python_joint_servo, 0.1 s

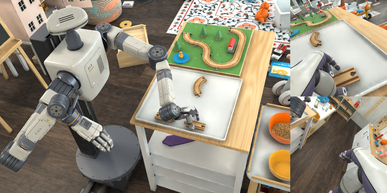R joints -31 80 75 132 92 -97 32, 356 -395 1073, 0 0 -100, 100 0 0, 96, tips 15 -12 123, 21 106 124, 4 106 125, -13 107 122, -28 104 102. L joints 82 -8 -98 56 53 -106 158, 642 -15 825, 37 0 -93, -3 -100 -2, 28, tips 15 -17 124, 16 -77 125, 6 -43 74, -10 -40 66, -21 -39 59. Torso joints 602. Base. Camera 920 -946 2069, -34 60 -72, 92 37 -13
right.servo_j([-0.547, 1.399, 1.316, 2.297, 1.602, -1.701, 0.565])
right.gripper.move(0.096)
right.move_thumb(0.015, -0.012, 0.123)
right.move_index(0.021, 0.106, 0.124)
right.move_middle(0.004, 0.106, 0.125)
right.move_ring(-0.013, 0.107, 0.122)
right.move_little(-0.028, 0.104, 0.102)
left.servo_j([1.439, -0.143, -1.713, 0.977, 0.926, -1.853, 2.762])
left.gripper.move(0.028)
left.move_thumb(0.015, -0.017, 0.124)
left.move_index(0.016, -0.077, 0.125)
left.move_middle(0.006, -0.043, 0.074)
left.move_ring(-0.010, -0.040, 0.066)
left.move_little(-0.021, -0.039, 0.059)
torso.move(0.602)
base.move(0.000, 0.000, 0.000)

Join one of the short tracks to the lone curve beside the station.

right.servo_j([-0.548, 1.397, 1.314, 2.299, 1.600, -1.699, 0.564])
left.servo_j([1.415, -0.143, -1.693, 0.970, 0.892, -1.855, 2.755])
left.gripper.move(0.030)
left.move_thumb(0.015, -0.016, 0.124)
torso.move(0.603)
